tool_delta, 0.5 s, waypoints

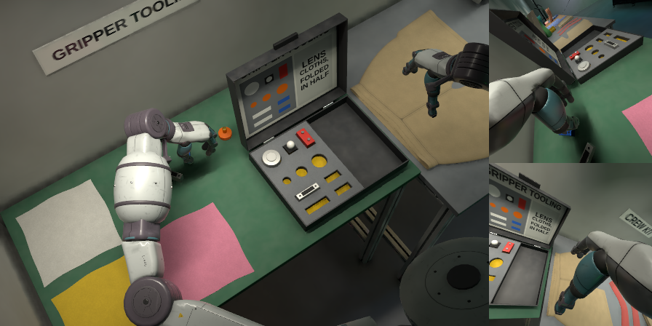R 415 1162 866, 0 100 0, -27 0 96, 119, tips 21 -14 152, 30 130 154, 6 130 155. L -194 1381 813, 1 100 0, -85 1 -52, 37, tips 21 -29 153, 30 -87 154, 6 -87 154. Base. Camera 1490, -4 87 49, 100 4 0

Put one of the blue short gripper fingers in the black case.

R500500500500500500500 L442513518498500537499t500500500m500500500
